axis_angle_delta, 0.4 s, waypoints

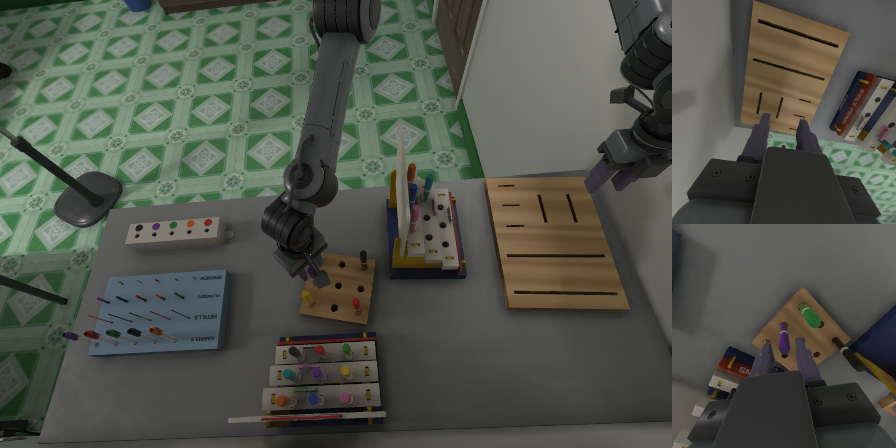R 339 -329 125, 0 0 -100, -66 75 1, 32. L 260 250 253, 0 0 -100, 0 -100 0, 39. Base. Camera 617 -210 838, -47 -7 -88, 3 99 -10

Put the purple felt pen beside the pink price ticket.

right position: 0.0 0.1 -1.7; rotation: 0.11 -0.84 0.53 0.1
left position: 0.0 0.0 0.0
base: 0.0 0.0 0.0
